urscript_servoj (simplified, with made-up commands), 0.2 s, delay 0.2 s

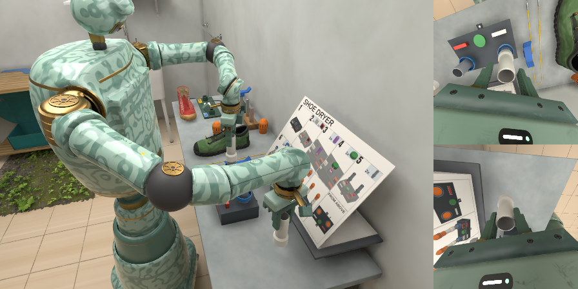R joints 83 34 -92 70 -124 94 -117, 559 -250 170, 0 0 -100, -82 -57 -1, 34. L joints 92 26 -98 108 117 -100 101, 406 79 230, -1 1 -100, 20 98 1, 52. Torso joints 411. Base. Camera 443 -743 772, -9 82 -57, 100 8 -5
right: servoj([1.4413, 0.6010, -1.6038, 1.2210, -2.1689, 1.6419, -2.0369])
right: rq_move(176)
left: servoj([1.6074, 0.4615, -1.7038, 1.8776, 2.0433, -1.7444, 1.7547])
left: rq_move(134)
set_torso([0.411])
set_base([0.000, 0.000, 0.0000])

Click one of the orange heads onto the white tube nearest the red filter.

right: servoj([1.5305, 0.5760, -1.6054, 1.4967, -2.1989, 1.7691, -1.7991])
right: rq_move(199)
left: servoj([1.7009, 0.6010, -1.6688, 1.9211, 2.1365, -1.8031, 1.7024])
left: rq_move(125)
